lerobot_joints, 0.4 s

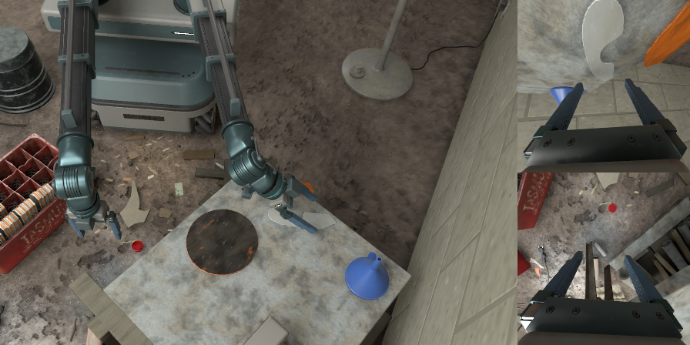R joints -14 177 208 0 -90 14, 813 14 301, 0 0 -100, 0 100 0, 80. L joints 16 143 179 -43 -78 77, 750 535 369, 2 70 -71, -100 3 0, 80. Torso joints 51. Camera 1325 374 1386, -56 2 -83, -5 100 6
{"right_j1.pos": -13.6, "right_j2.pos": 177.1, "right_j3.pos": 207.6, "right_j4.pos": 0.0, "right_j5.pos": -90.0, "right_j6.pos": 13.6, "right_grip.pos": 100, "left_j1.pos": 15.9, "left_j2.pos": 142.6, "left_j3.pos": 178.8, "left_j4.pos": -43.2, "left_j5.pos": -77.6, "left_j6.pos": 77.3, "left_grip.pos": 100, "t1.pos": 51.1}

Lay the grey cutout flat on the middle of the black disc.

{"right_j1.pos": -13.6, "right_j2.pos": 177.2, "right_j3.pos": 207.7, "right_j4.pos": 0.0, "right_j5.pos": -90.0, "right_j6.pos": 13.6, "right_grip.pos": 100, "left_j1.pos": 15.9, "left_j2.pos": 142.9, "left_j3.pos": 179.1, "left_j4.pos": -43.0, "left_j5.pos": -77.7, "left_j6.pos": 77.1, "left_grip.pos": 100, "t1.pos": 45.7}
